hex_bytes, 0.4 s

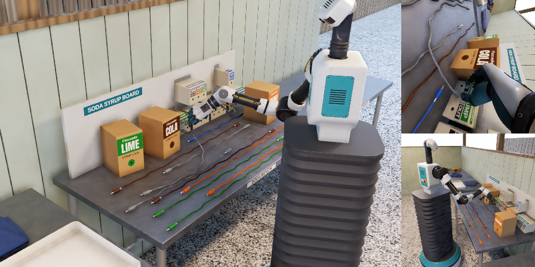R -29 938 2010, -49 77 41, -64 -1 -77, 11, tips 15 28 125, 15 65 126, 6 44 74, -10 40 66, -21 39 59. Base. Camera 1053, 0 44 90, 100 -1 0

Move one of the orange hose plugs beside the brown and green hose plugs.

8027FD7C3800800800E36800800800800800800800800800800800800800800800800800800
